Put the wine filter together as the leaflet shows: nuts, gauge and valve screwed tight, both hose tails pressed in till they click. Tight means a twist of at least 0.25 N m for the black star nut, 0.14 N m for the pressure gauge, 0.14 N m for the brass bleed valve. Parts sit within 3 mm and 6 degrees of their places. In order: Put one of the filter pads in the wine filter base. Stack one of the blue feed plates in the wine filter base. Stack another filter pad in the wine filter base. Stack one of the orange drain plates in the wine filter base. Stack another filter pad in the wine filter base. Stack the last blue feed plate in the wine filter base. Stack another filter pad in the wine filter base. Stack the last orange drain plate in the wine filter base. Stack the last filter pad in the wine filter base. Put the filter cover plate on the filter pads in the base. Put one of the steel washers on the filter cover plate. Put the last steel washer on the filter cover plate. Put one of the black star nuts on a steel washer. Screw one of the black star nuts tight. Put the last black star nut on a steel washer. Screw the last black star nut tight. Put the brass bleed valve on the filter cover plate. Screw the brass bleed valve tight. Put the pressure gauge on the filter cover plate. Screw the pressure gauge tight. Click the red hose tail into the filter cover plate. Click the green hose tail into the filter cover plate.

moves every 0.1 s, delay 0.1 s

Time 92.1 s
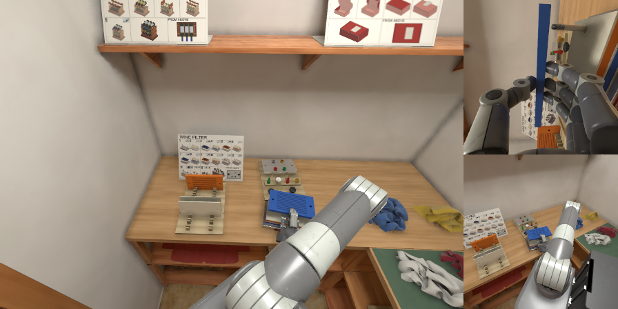C541 R572709378522506597499600494008t500482676i530514678m500514677r470514678e592616334 E465541

R501506501
R501505501
R500503500
R500502500
R500502500
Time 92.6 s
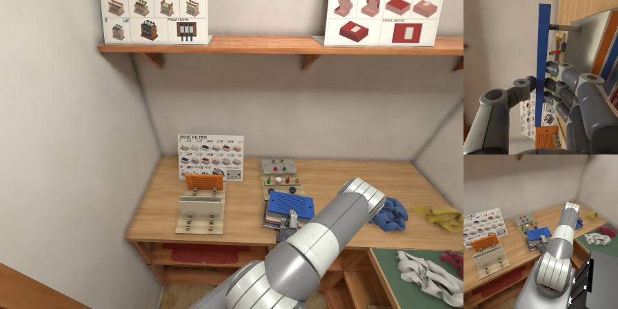C541 R572712379522506597499600494008t500482676i530514678m500514677r470514678e592618334 E465541

R499501499
R499500498
R499501498501501500500
R500502500
R500503500
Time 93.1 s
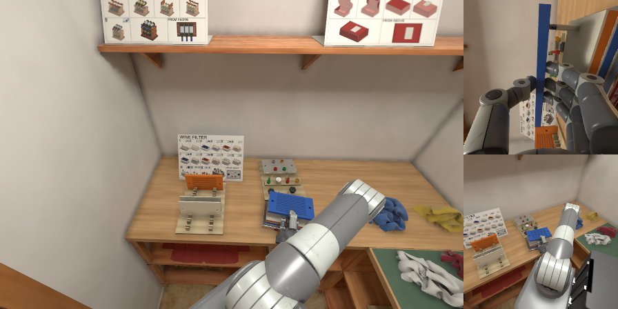C541 R572713378523506597499600494008t500482676i530514678m500514677r470514678e593620333 E465541

Rt500520490i500490496m500491497r500491497
R500500500
hold
hold
R500507500500499500500
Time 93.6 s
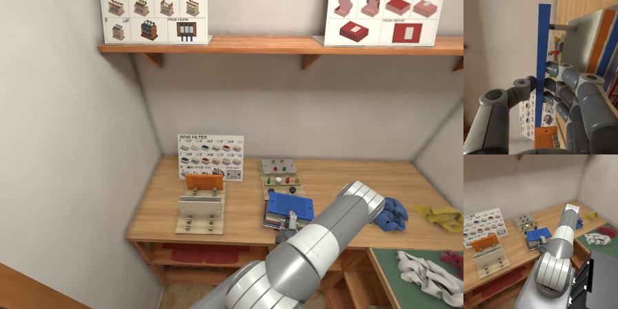C541 R572714378523506597499600494008t500482676i530514678m500514677r470514678e593621334 E465541

R500513500499499500500
R500513500499500500500
R500510500
hold
hold
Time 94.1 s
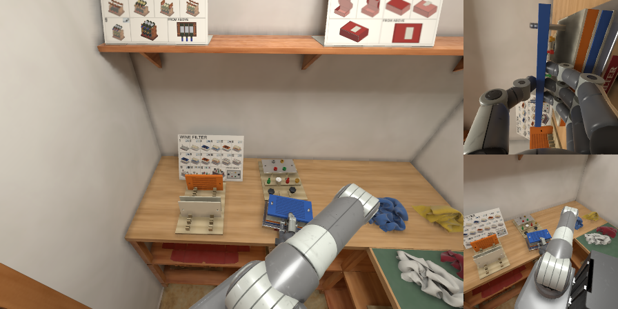C541 R572719378522507597499600493008t500483676i530514677m500514677r470514678e592625335 E465541

hold
R500500500495500501500t500515494i500493498m500494498r500493498
R500500500490500503500t500504498i500498499m500498499r500498499
R499500499489500503500t500499500i500501500m500501500r500501500
R499502497489500502500t500498500i500502500m500502500r500502500
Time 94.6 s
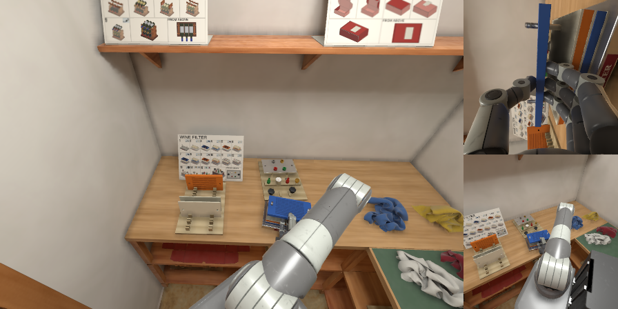C541 R572720378522515596496599485009t500482676i530515678m500515678r470515678e587620340 E465541

R499504495489500502500t500497500i500503500m500503500r500503500
R498505493490501503500
R498507492493501502500
R498508491496500501500
R498505490
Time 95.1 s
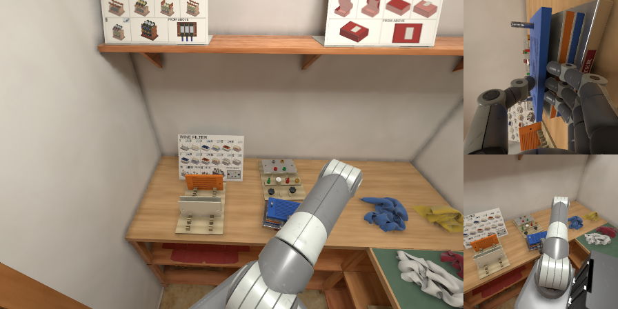C541 R571723375521533592492594467017t500478676i530518678m500518678r470519678e580610346 E465541

R497498489500498499500r500500499
R492479491499486494500
R487460495499474489500i500501500m500501500r500501500
R481455499500468486500
R475458502500467484500
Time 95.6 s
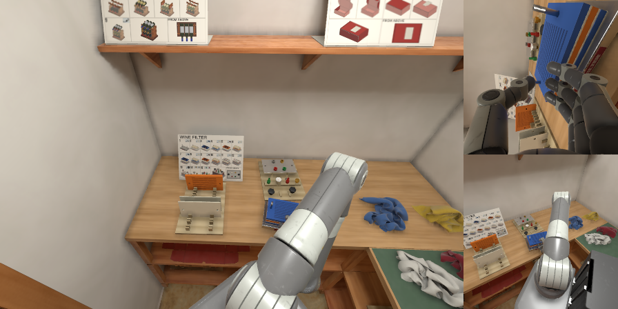C541 R566713371500534594512593466017t500478676i530519678m500519678r470519678e579602345 E465541

R470462506501467483500
R466466509503468483500
R463470510503468483500
R460472512503468482500
R457475514504469481500
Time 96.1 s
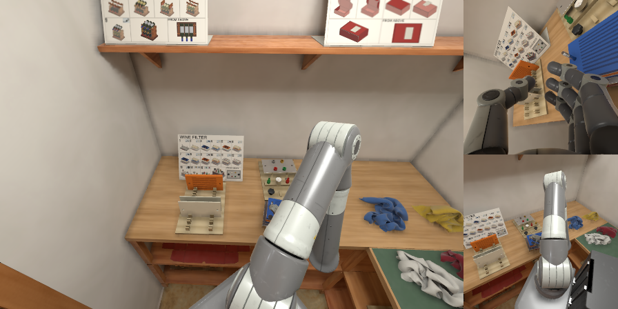C541 R549695374461538584552584486018t500478676i530519678m500519678r470519678e563575345 E465541

R454478516505469481500
R453481516505470481500
R453483517505471480500
R451485517505471480500
R450487517505471479500
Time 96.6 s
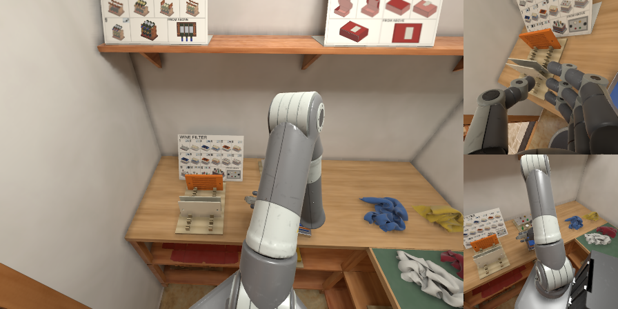C541 R521683382435554554576555536018t500478676i530519678m500519678r470519678e535555341 E465541

R449490518505472478500
R448493518505473478500
R448496517505474478500
R448499516504474477500
R448503516504474476500
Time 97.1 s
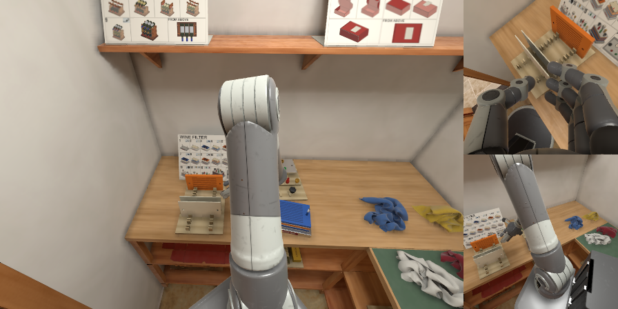C541 R492680391442577526560520577018t500478676i530519678m500519678r470519678e509543330 E465541

R449506515504475475500
R451511513503477474500e461506492
R454516510502478474500e463511498
R460523507501479474500e456519502
R465530504501481474500e447527503
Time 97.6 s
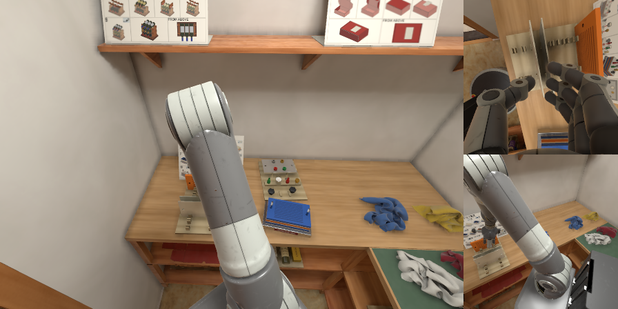C541 R468685398472595511525496597018t500478676i530519678m500519678r470519678e487545325 E465541

R477535501501487480500e454530505
R490536499500494488500e469527508
R500525498e484517507
R502509499500500499500e495505503
hold
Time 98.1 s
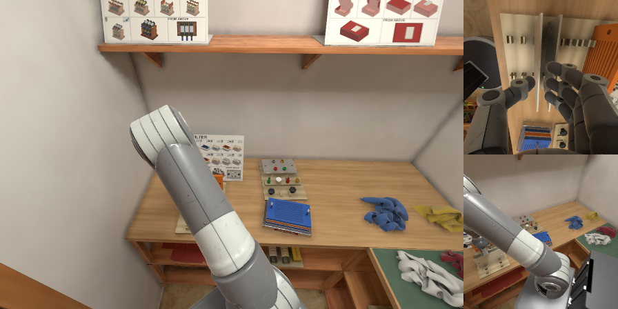C541 R458701398500600508502492600018t500478676i530519678m500519678r470519678e467558328 E465541

R501500499
R501501500t500503500i500498500m500498500r500498500
R501507500t500504499i500499500m500499500
R501515499t500502500i500499500
R500515500t500504498i500498499m500498499r500498499
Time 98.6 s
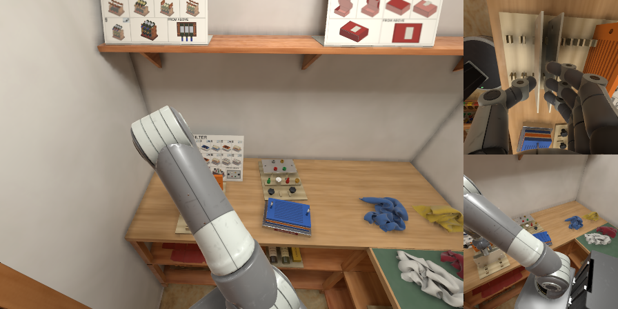C541 R458704398500600508503492600014t500481676i530518678m500518678r470518678e466559329 E465541

R500512500t500501500i500499500m500499500r500499500
R501509499t500503499i500499500m500499500r500499500
R501509498t500506498i500497499m500497499r500497499
R500510499t500499500i500499500m500499500r500500501
R500510499t500497501r500500501
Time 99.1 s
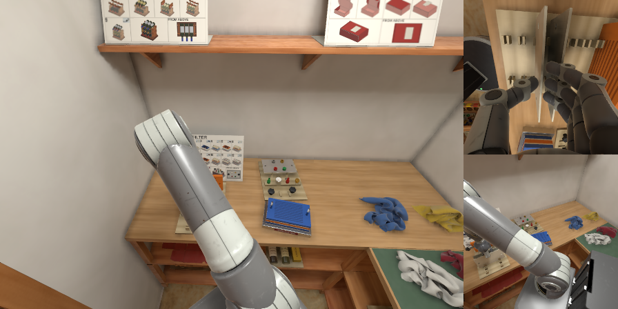C541 R458710398500600508503492600008t500485674i530516677m500516677r470516677e466563332 E465541

R500506499
Rt500498501m500500501
R500502499500500500500
Rr500500499
Rt500502500i500499500m500498500r500497499
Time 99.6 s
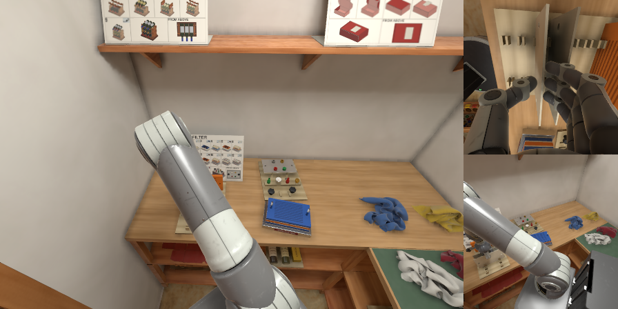C541 R458712398500600509503491600012t500481676i530516678m500517678r470516678e465564333 E465541

Rt500505500i500496501m500495500r500495500
R500501500m500495500
Rt500505500i500495500m500495500r500496500
Rt500505500i500494500m500494500r500495500
R500500500t500499500i500494500r500498500
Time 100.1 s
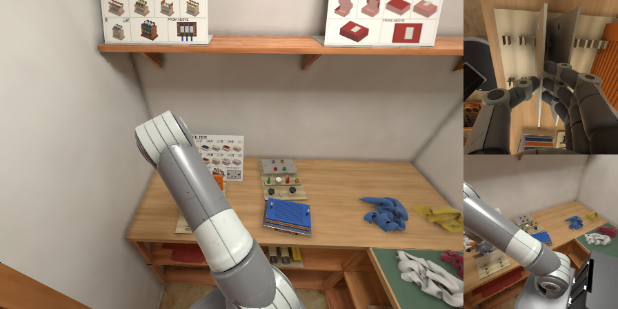C541 R458713398500600509503491600002t500486676i530512678m500511678r470511678e465564333 E465541

Rt500505497i500497498m500497498r500497498
Rt500513494i500495497m500495497r500494497
Rt500521490i500493496m500492496r500491496
Rm500492496
Ri500491496m500490496r500490496
R500500501
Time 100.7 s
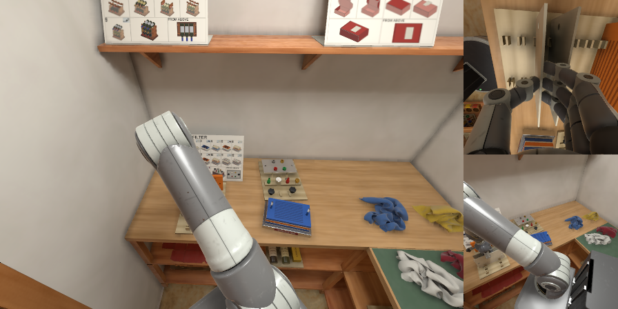C541 R458713398500600509503491600000t500488675i530510678m500510678r470510678e465564333 E465541

hold
hold
R501497500
R501494499
R500487499
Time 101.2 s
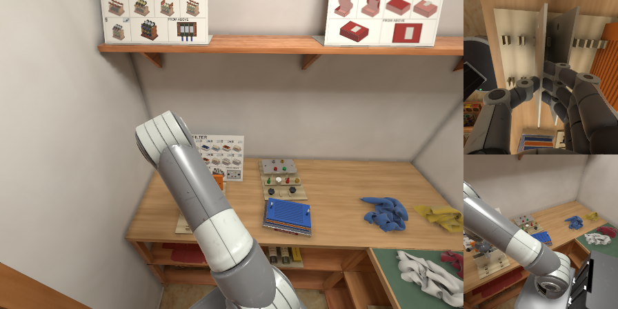C541 R459712398500600509503491600000t500488675i530510678m500510678r470510678e465564333 E465541

R500478500
R500464501
R500453500
R500449500
R501449500
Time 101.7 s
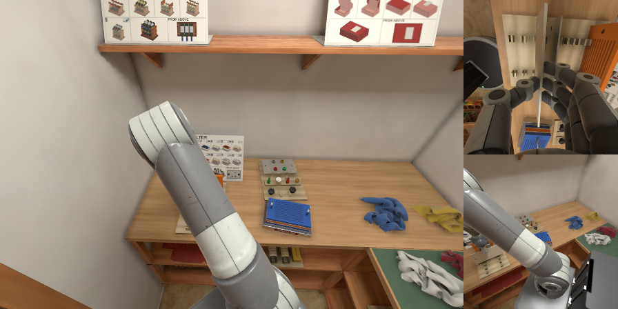C541 R458694398500600509503491600000t500488675i530510678m500510678r470510678e468555325 E465541

R505451499500504504500
R513455499501509510500
R527465498501515517500
R538475497501520522500
R543484496502522524500
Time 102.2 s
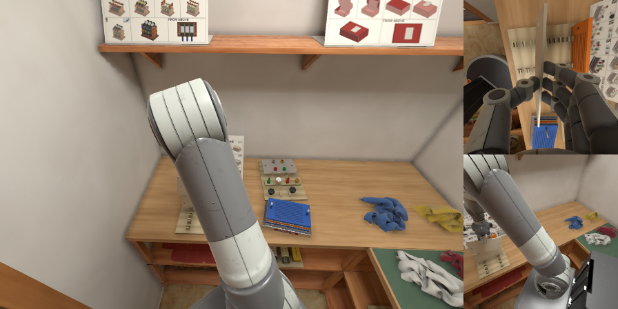C541 R466670397483598513522491597000t500488675i530510678m500510678r470510678e484540315 E465541

R545491495502522523500e541488494
R547496494501522523500e532494498
R548499494500523523500
R551501494500524523500
R552503494501524523500
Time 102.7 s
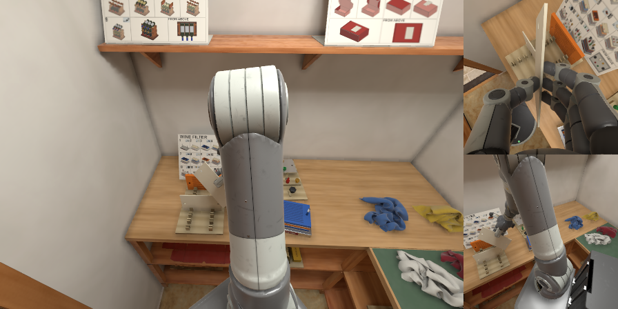C541 R491666395451582530562508578000t500488675i530510678m500510678r470510678e507534312 E465541

R551506493501524523500
R551509492501525523500
R551511492501525523500
R550512492501525523500
R548514491501525523500
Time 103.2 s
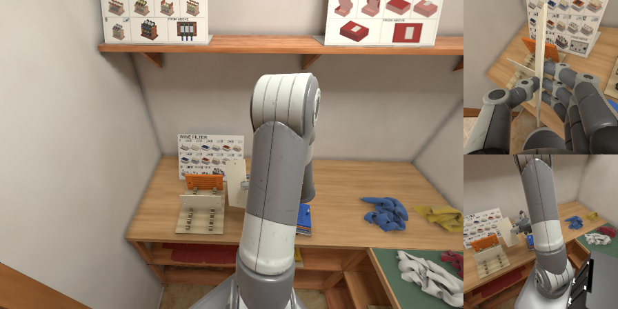C541 R520669391442557558581539543000t500488675i530510678m500510678r470510678e523540325 E465541

R546516491501525523500
R544518491500525524500
R543519491500525523500
R541521490501525522500
R538522490502525522500
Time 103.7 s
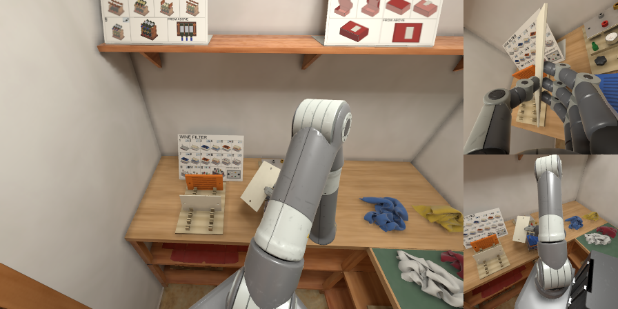C541 R545678387458533584568573506000t500488675i530510678m500510678r470510678e548558339 E465541

R535523491502526522500
R533524491501526522500
R529526490501526522500
R525528490502526521500
R520531490502526520500
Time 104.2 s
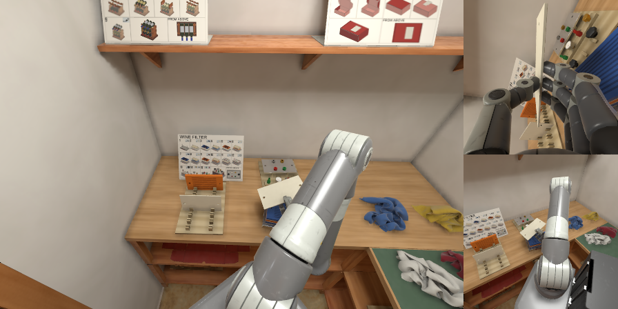C541 R565691382493520598528594483000t500488675i530510678m500510678r470510678e571581342 E465541

R515532490501525519500
R509531493501519515500
R503527496501511508500
R500518499500504503500
hold
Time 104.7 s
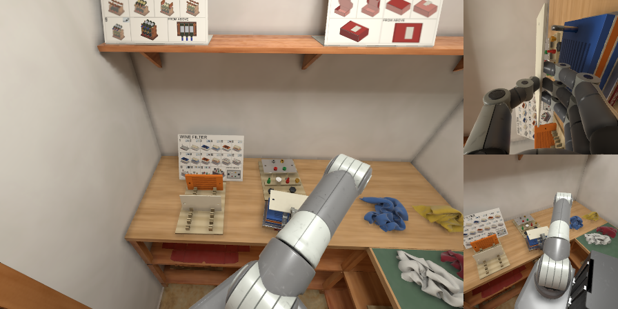C541 R572707378521519596497598481000t500488675i530510678m500510678r470510678e582603343 E465541

R499501500
hold
hold
R499501500499500501500
R499505500498500501500
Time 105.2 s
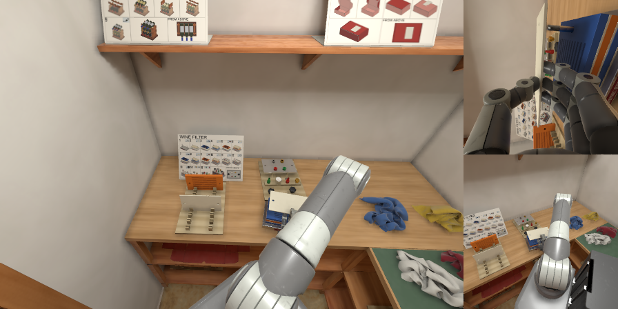C541 R572709378522520596496598481000t500488675i530510678m500510678r470510678e582605344 E465541

R499506501
R499505501
R500504501
R500504501
R500503500
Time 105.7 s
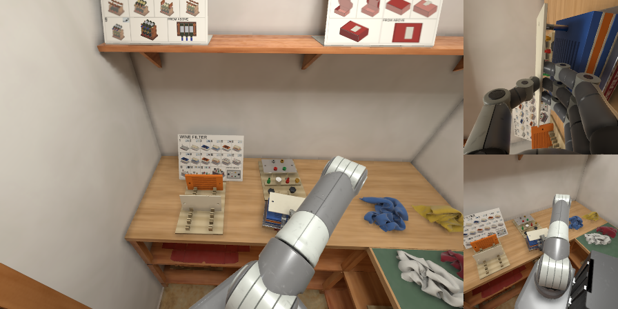C541 R572711379522521595495598479000t500488675i530510678m500510678r470510678e581606345 E465541

R500501499
R499501498
R499501498
R499502499
R500503500
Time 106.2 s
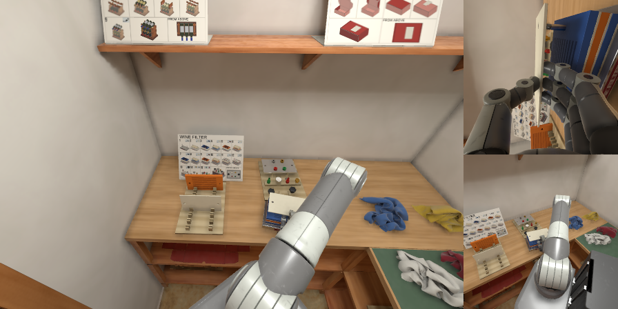C541 R572712378522521595495598479000t500488675i530510678m500510678r470510678e581607345 E465541

hold
R500501500
hold
hold
R500502500496500501500
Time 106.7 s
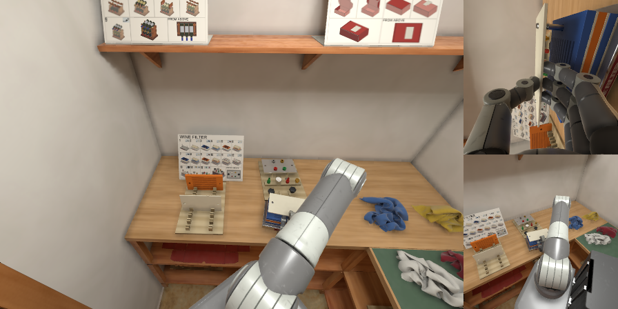C541 R572713378522521595495598479000t500488675i530510678m500510678r470510678e581608345 E465541

R500505501493500502500
R500507501492500502500
R500507500493500501500
R501507500495500501500
R500506500496500501500
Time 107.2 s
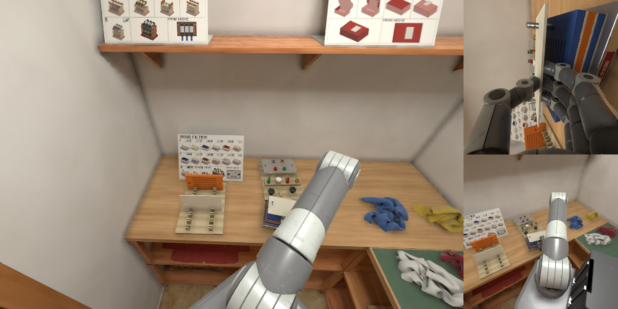C541 R572716379521532593493595469000t500488675i530510678m500510678r470510678e577603348 E465541

R500503500
hold
hold
R500497500t500514494i500493497m500492497r500493498
R500495499t500505498i500497499m500497499r500498499
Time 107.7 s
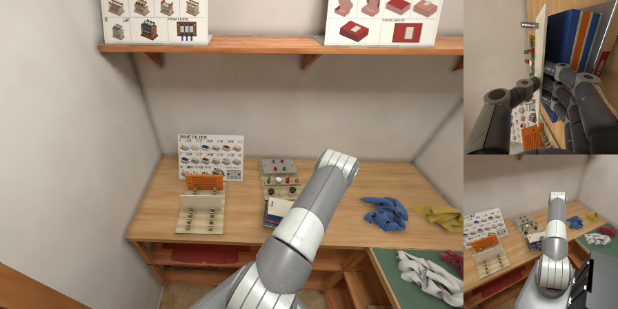C541 R572718379520535591492594466000t500488675i530510678m500510678r470509678e575602349 E465541

R499497498t500499500i500501500m500501500r500501500
R499500496t500498500i500502500m500502500r500502500
R499502494t500497500i500503500m500503500r500503500
R498504493t500496500i500504500m500504500r500504500
R498506492t500493500i500507500m500507500r500507500
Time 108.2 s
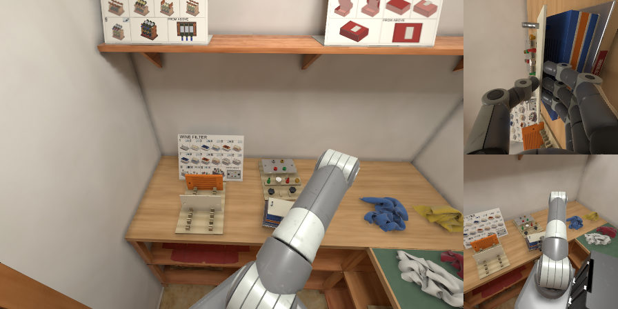C541 R572718377520535591492594466004t500485676i530512678m500512678r470513678e576602348 E465541

R498507492i500506500m500506500
R498505490
R497500491500498499500i500502500m500502500r500502500
R492483501498488494500
R486465513497476488500
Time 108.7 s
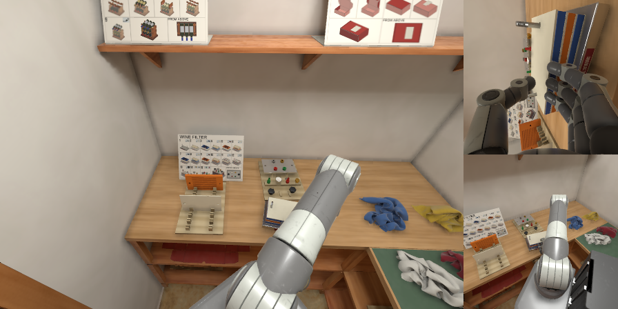C541 R570719373518535592495594465017t500479676i530519678m500519678r470519678e578607348 E465541

R480459520497471485500
R476462522497470484500
R472467524498469484500
R469471526499470484500
R466474528500470483500
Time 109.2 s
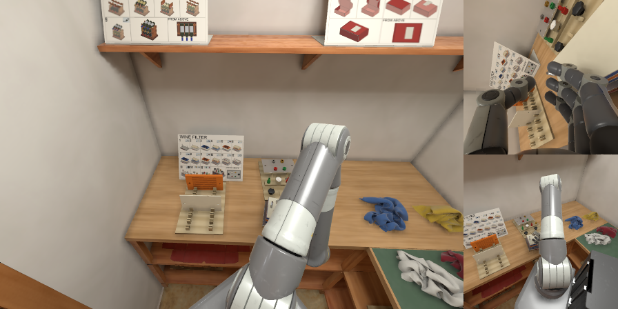C541 R556699384478541589541586471018t500478676i530519678m500519678r470519678e561579349 E465541

R463477528500470483500
R462480528500471483500
R462482529501472483500
R460484529501472483500
R459486529501473483500
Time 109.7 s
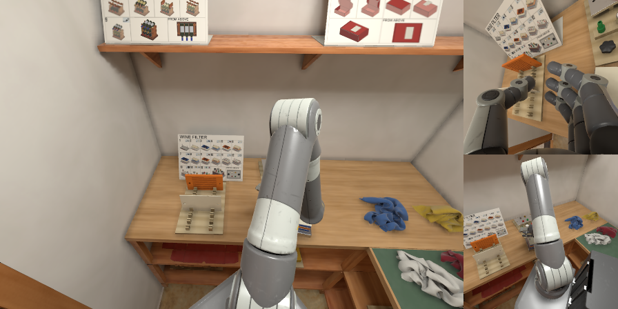C541 R535688400448553568574567505018t500478676i530519678m500519678r470519678e537561346 E465541

R458488529502473483500
R457489529502473483500
R457491529502474483500
R457493529502474483500
R456495529503474482500
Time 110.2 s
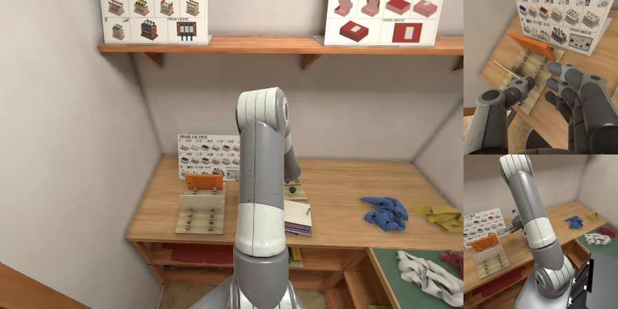C541 R513683413440568542579542544018t500478676i530519678m500519678r470519678e517554343 E465541

R455496529503475482500
R454498528503475482500
R454501527503475481500
R454504527503476480500
R454506527503476480500
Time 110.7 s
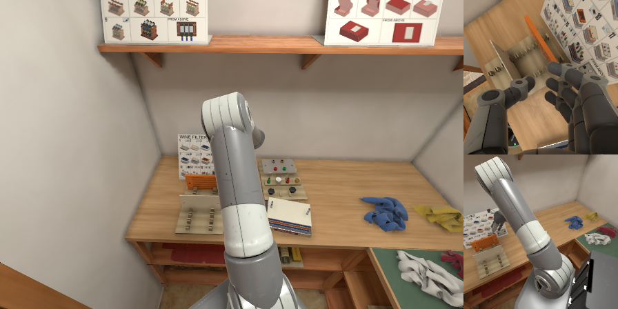C541 R486682430454587517553512584018t500478676i530519678m500519678r470519678e498558345 E465541

R454510526503476479500
R455515524503476478500
R458523521503478476500
R464530517503481476500
R478534509502488484500
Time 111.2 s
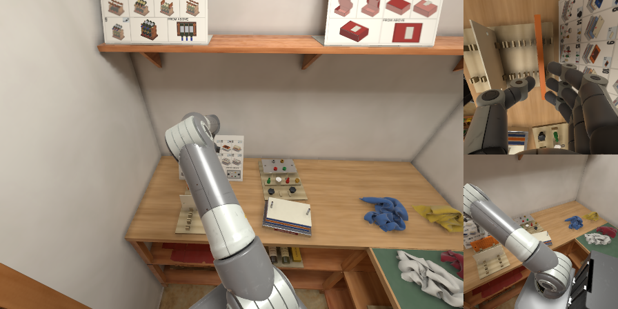C541 R463691443490599508512494599018t500478676i530519678m500519678r470519678e474576349 E465541

R492532503502495493500
R502520500501498498500
R502506499
hold
hold
